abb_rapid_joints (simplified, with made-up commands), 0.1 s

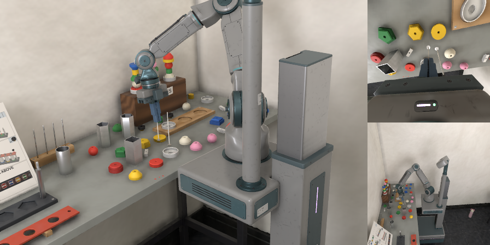R joints -135 -39 -110 120 -37 62 48, 435 63 116, -18 0 -98, -5 -100 1, 1. Torso joints 499. Base. Camera -842 1128 789, 67 -63 -39, -70 -71 -5
MoveAbsJ [-134.7,-39.2,-110.3,119.6,-37.1,61.8,48.0], v10, fine, tool0;
g_MoveTo 1.5;
Set_torso [498.6];
Set_base [0.0,0.0,0.0];

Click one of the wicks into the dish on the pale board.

MoveAbsJ [-131.6,-40.3,-111.2,114.4,-37.0,65.5,44.2], v300, fine, tool0;
g_MoveTo 0.0;
